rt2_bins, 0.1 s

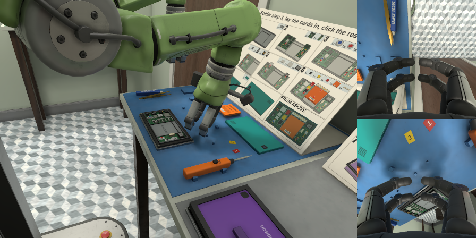R 405 -56 22, -12 13 -98, -73 -68 0, 16, tips 19 -16 131, 18 16 131, -18 16 130, -18 -15 131. L 455 256 84, 1 0 -100, 0 100 0, 6, tips 19 11 130, 18 -11 130, -18 -11 131, -18 11 130. Base. Camera 147 -485 350, 36 77 -53, 92 -39 6

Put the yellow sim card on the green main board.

0 136 119 129 129 128 148 222 128 128 128 128 128 128 128 128 128 128 128 128 128 128 128 128 128 128 243 128 128 128 128 128 128 128 128 128 128 128 128 128 128 128
